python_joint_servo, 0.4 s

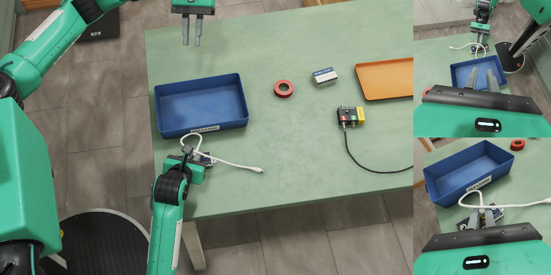R joints 27 15 -45 121 -149 72 5, 517 70 53, 46 67 -59, 83 -56 1, 12. L joints 80 50 -56 78 -54 108 -81, 595 297 272, -31 -65 -70, -86 50 -9, 22. Torso joints 553. Camera 442 -522 1173, 10 49 -87, 95 -30 -6
right.servo_j([0.479, 0.256, -0.784, 2.107, -2.597, 1.250, 0.085])
right.gripper.move(0.012)
left.servo_j([1.391, 0.881, -0.985, 1.367, -0.941, 1.877, -1.418])
left.gripper.move(0.022)
torso.move(0.553)

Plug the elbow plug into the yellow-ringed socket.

right.servo_j([0.469, 0.260, -0.791, 2.092, -2.600, 1.241, 0.079])
right.gripper.move(0.000)
left.servo_j([1.392, 0.878, -0.985, 1.362, -0.941, 1.880, -1.418])
